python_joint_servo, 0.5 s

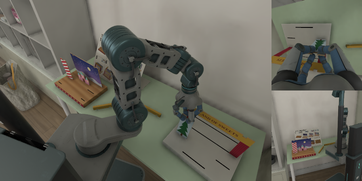R joints 55 -11 -10 135 17 50 -79, 290 -369 198, -8 -19 -98, 93 34 -15, 21, tips 0 -19 158, 18 0 158, 0 21 158, -20 0 158. Torso joints 571. Base. Camera -200 -286 809, 67 23 -71, 33 -94 0
arm.servo_j([0.959, -0.186, -0.180, 2.362, 0.302, 0.865, -1.379])
arm.gripper.move(0.021)
arm.move_thumb(0.000, -0.019, 0.158)
arm.move_index(0.018, 0.000, 0.158)
arm.move_middle(0.000, 0.021, 0.158)
arm.move_ring(-0.020, 0.000, 0.158)
torso.move(0.571)
base.move(0.000, 0.000, 0.000)

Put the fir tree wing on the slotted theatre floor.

arm.servo_j([0.967, -0.180, -0.143, 2.391, 0.277, 0.797, -1.362])
arm.gripper.move(0.000)
arm.move_thumb(0.000, -0.001, 0.152)
arm.move_index(-0.003, 0.000, 0.148)
arm.move_middle(0.000, -0.003, 0.148)
arm.move_ring(0.003, 0.000, 0.148)
